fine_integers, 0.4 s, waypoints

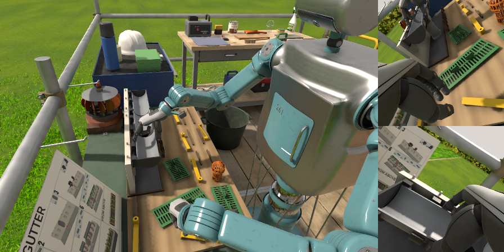R 586 -189 908, 21 22 -95, 98 -5 21, 44, tips 15 10 124, 15 93 127, 6 44 63. L 522 160 856, -1 -2 -100, -33 94 -1, 16, tips 15 -31 124, 24 -63 125, 6 -62 125. Base. Camera 615 507 1456, -23 -79 -57, -97 25 4
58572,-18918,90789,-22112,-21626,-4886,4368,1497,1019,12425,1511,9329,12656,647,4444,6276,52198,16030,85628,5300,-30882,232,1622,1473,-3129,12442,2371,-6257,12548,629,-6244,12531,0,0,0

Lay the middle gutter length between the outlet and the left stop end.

58711,-18853,90582,-21918,-21343,-5207,2861,1614,2830,12245,1617,7632,12771,648,4446,6267,52214,16034,85618,5301,-30881,232,1615,1476,-3104,12446,2368,-6240,12550,625,-6225,12529,-1,-6,0
